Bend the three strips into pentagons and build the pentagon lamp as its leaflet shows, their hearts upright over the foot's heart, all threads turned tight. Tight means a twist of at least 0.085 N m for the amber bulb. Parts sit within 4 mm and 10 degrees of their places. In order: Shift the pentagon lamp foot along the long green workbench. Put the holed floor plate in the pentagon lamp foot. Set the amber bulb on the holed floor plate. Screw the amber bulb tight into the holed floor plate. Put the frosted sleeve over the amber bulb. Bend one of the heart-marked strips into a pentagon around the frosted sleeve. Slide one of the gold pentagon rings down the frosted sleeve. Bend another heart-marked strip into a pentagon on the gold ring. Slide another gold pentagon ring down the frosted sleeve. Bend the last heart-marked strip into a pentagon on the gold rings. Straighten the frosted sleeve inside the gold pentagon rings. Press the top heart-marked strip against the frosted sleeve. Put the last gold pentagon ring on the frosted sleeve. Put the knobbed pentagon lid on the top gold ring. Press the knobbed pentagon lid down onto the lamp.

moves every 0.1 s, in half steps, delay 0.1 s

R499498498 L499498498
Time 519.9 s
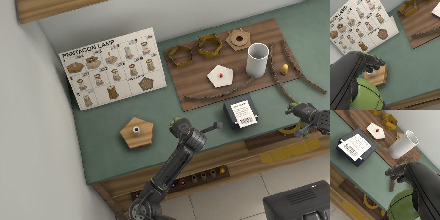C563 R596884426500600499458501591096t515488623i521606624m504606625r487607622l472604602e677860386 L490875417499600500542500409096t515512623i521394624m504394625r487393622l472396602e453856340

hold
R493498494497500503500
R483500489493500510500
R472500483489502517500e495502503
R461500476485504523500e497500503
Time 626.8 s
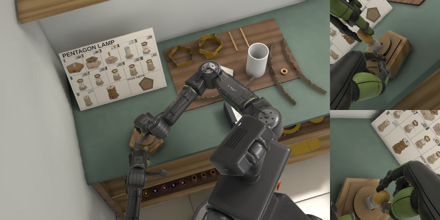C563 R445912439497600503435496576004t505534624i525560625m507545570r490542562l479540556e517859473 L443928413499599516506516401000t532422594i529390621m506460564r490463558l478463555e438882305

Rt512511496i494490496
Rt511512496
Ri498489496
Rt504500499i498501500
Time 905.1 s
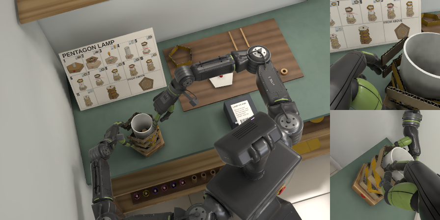C563 R470894447500600499412499452000t533578595i529610622m506540565r490538559l478538554e563853482 L428910437554582519532500405072t515497625i523410625m506411625r490459566l479460560e423864330

Lt500495500i500503500m500502500l500500499
Lt500498500l500501500
Lt500496500m500503500
Lt500500499i500501500m500501500
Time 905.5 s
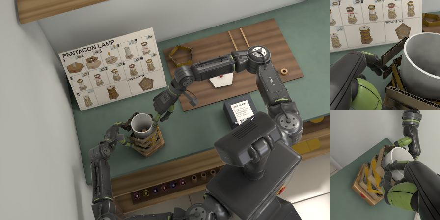C563 R470894447500600499412500452000t533578595i529610621m506540565r490538559l478538554e563853482 L428910437554582519533500405067t515494625i523412625m506412625r490460566l478461559e423864330

Lt500495500i500502500m500503500
L502496499t500501500i501500500m500501500
L502496499501498498500t500494500i500503500m500504500
Lt500498500i500504500
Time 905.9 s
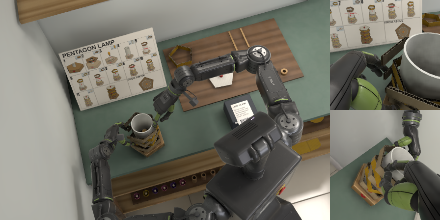C563 R470894447500600499412500452000t533578595i529610621m506540565r490538559l478538554e563853482 L428910437554582519533500406063t515491624i524413625m506414625r490460566l478461560e423864329

L503498497500498500500t500494500i500502500
L503498497500496500500t500498500i500505500m500504500
Ri500498501 Lt500496500i500502500m500502500
L504498499500496500500t500491499i500505500m500505499r500500498l501499498
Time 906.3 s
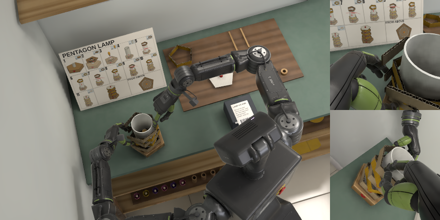C563 R470894447500600499412500452000t533578595i529610621m506540565r490538559l478538554e563853482 L428910436554582520535500406054t515487624i524418625m506419625r490460566l478461560e423864328

Lt500496500i500505500m500505500r500500501l501500500
L504496499500496500500t500497500m500505500
L504496499500494500500t500498501i500505500m500504501r500500501l500500501
L507498498500494500500t500497500i500505500m500504500
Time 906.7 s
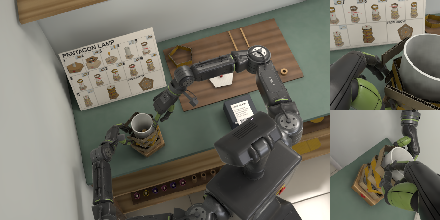C563 R470894447500600499412500452000t533578595i529610622m506540565r490538559l478538554e563853482 L428910437553582522538500407043t515482624i524423626m506424625r490460566l479461560e423863328

L507498498500494500500t500496499i500503499
L507498498500494500500t500496500i500505500m500505500
L507498498500494500500t500496500i500502500m500502500
Lt500492499i500504500m500504499r500500497l500500498
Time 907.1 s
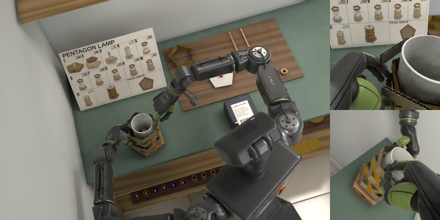C563 R470894447500600499412500452000t533578595i529610622m506540565r490538559l478538554e563853482 L429910436552582524542500409034t515477624i524428625m506429625r490460566l479461560e423862326

Ri499499500 Lt500499500i500501500r501500500l501500500
Lt500494499i500504499m500505499r500500499l501500499
Lt499500500i500501500m500501500r500500501l500500501
Lt500495499i500503500m500502500r500500499l500500499
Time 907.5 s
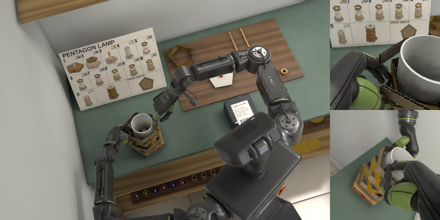C563 R470894447500600499412500452000t533578595i528610621m506540565r490538559l478538554e563853482 L430910436552582525543500410025t515472624i524432625m506433624r490460565l479461559e423862326

R502498499 Lr500500497l500500497
Ri500499501 Lt500499500
Lt500502501i500499500m500499501r500500497
R500498500 Lt500504501r500499498l500499498
